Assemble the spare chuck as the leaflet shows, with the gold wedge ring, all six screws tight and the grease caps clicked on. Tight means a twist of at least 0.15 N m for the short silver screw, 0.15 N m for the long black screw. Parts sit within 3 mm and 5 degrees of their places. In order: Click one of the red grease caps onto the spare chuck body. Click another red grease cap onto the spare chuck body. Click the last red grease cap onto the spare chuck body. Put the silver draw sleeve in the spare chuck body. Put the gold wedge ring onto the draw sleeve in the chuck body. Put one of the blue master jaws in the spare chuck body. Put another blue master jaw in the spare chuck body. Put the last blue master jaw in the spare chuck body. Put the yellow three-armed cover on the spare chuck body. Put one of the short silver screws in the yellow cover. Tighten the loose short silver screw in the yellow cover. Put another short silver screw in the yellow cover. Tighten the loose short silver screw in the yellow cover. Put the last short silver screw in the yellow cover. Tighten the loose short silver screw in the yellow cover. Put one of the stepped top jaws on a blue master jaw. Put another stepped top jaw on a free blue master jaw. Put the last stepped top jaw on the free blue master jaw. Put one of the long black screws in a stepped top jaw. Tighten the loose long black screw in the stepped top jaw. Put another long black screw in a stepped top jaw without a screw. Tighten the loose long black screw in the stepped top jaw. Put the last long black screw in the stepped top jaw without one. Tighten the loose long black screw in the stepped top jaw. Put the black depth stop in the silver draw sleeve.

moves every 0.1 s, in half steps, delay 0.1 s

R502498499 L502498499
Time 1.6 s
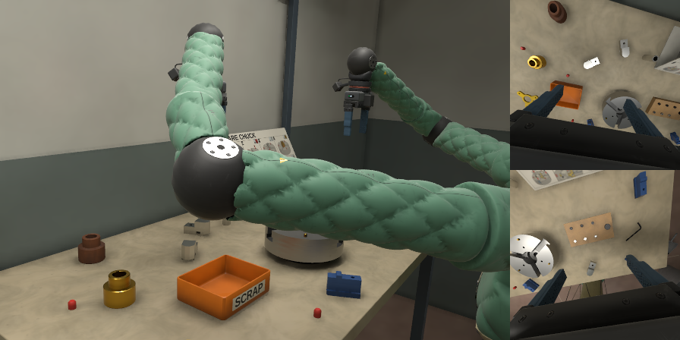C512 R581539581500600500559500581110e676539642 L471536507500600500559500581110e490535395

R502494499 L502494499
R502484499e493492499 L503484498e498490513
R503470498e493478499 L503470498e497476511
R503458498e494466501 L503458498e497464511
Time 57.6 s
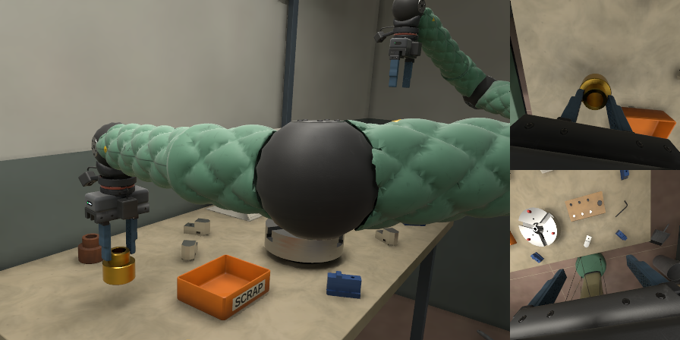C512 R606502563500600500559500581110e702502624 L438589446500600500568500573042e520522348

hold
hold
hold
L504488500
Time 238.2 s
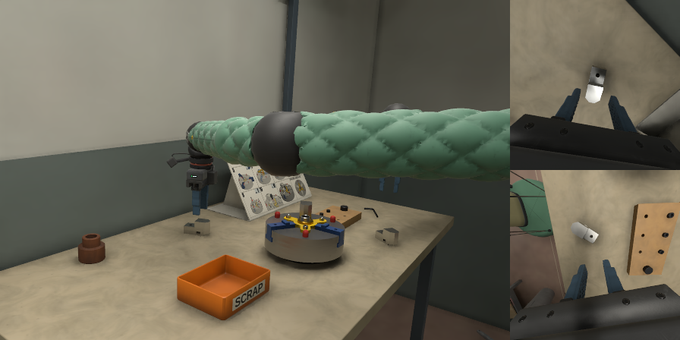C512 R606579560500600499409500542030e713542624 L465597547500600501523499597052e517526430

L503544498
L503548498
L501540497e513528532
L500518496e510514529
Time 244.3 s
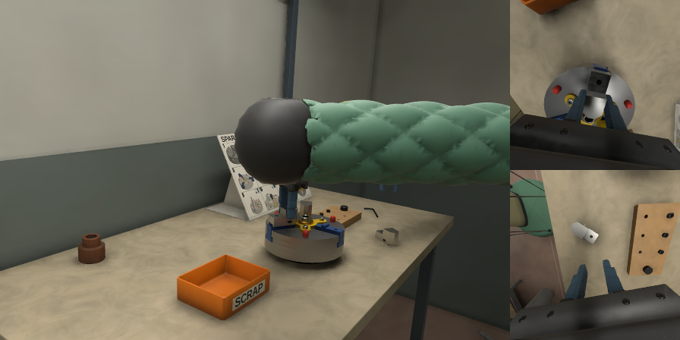C512 R606579560500600499409500542030e713543624 L525586512499600500459500591032e512519387

L503498498
hold
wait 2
L502498499501500497514
hold
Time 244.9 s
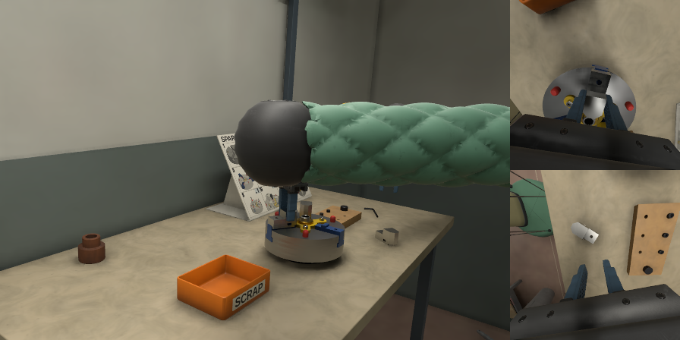C512 R606579560500600499409500542030e713543624 L525588512499600500459500591032e512520387

L501498497500500500500
hold
hold
hold
R500504488501488502503 L501480497
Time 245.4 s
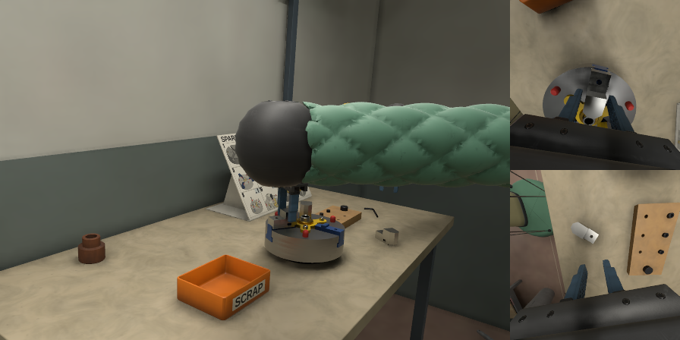C512 R606579560500600499409500542030e713543624 L525588512500600500459500591046e512520387

R499512478501472502512 L501460497
R499524462502448499500 L492446493e499478503
R498536448502428499508 L478446485e500478496
R497544442500420500500 L444452470e501484474
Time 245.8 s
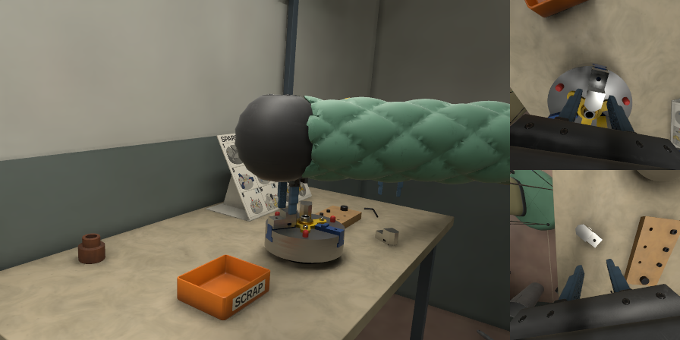C512 R605582556500600500402500522042e710545623 L525581512500600500459500591046e512517386

R498548444500424500500 L412464454e503490464
R500542459501446502500 L391476442e504496459
R499528478501472502500 L391484442e504500463
R502518492500488500500 L388492442e505506468
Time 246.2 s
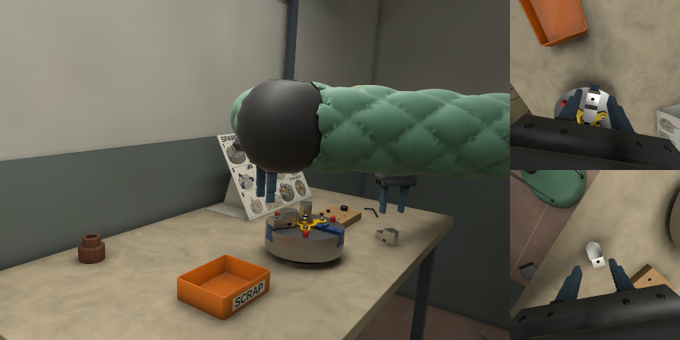C512 R605592545499600500405500470050e704549622 L508573503500600500459500591046e513513377

R502502499500496500505 L386494441e504506470
L395506445e503512482
R502496499 L404516449e501512490
R503502498500500500497 L435530466
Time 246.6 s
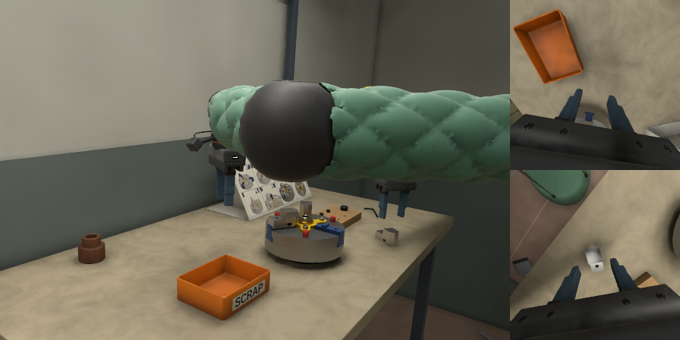C512 R605594545500600501406500465055e704550621 L483573491501600500459500591046e514513367

L465524483
L493518495
R503496501
hold
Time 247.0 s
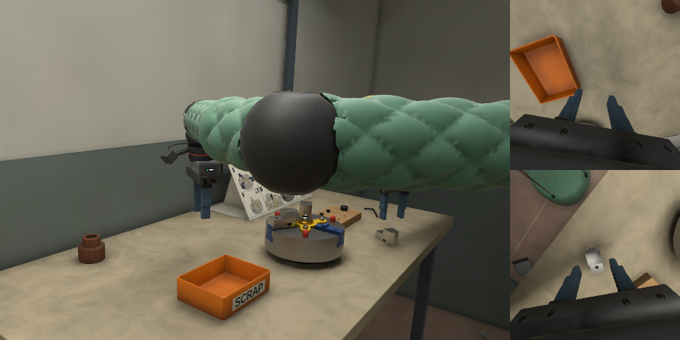C512 R605595544500600501406500465052e704550621 L474579486501600500459500591046e515516365

hold
hold
L502498499
hold
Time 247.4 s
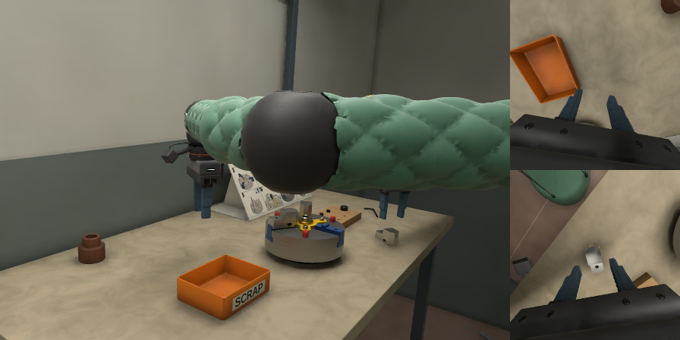C512 R605595544500600501406500465052e703550621 L474579486500600500459500591046e515516365

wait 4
L504494502
hold
hold
hold
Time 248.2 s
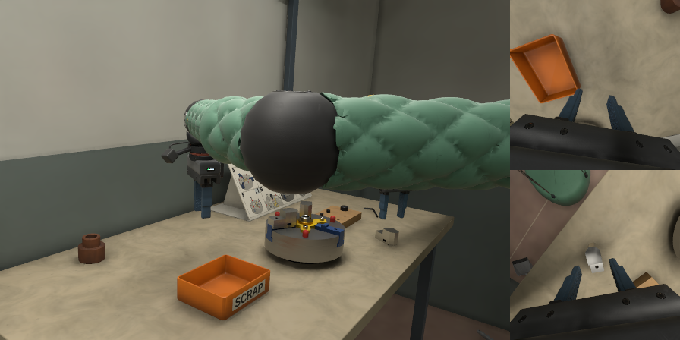C512 R605595544500600501406500465052e704550621 L474579486500600500459500591046e515516366

R503516501498502501500
R504536502 L504496500
R504552502499502498500
R504560502
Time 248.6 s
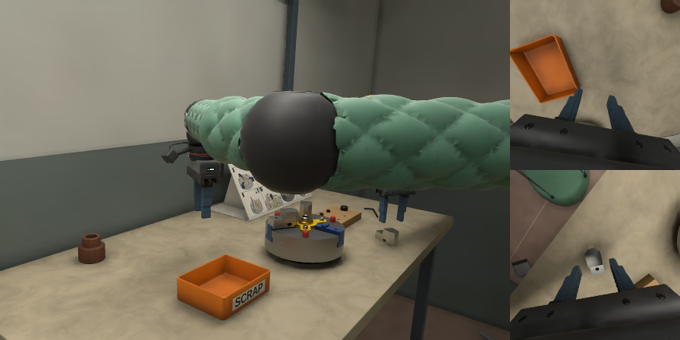C512 R605598544499600500406499465052e705552621 L474579486500600500459500591046e515516366

R503546501
R503524501
R502508499
hold
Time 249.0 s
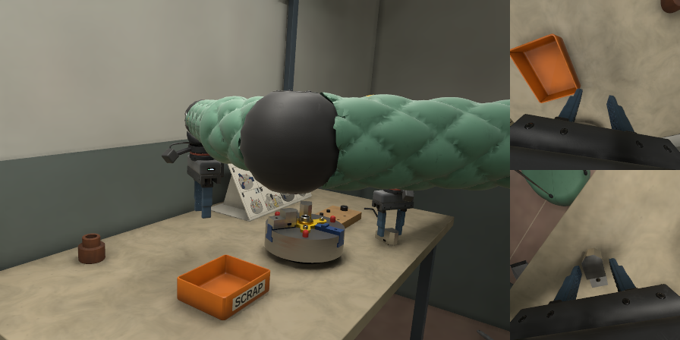C512 R605608545500600500406500466052e706557620 L474579486500600500459500591046e515516366

hold
R503498501500500500460
R503498501500500500460
R503498501500500500460
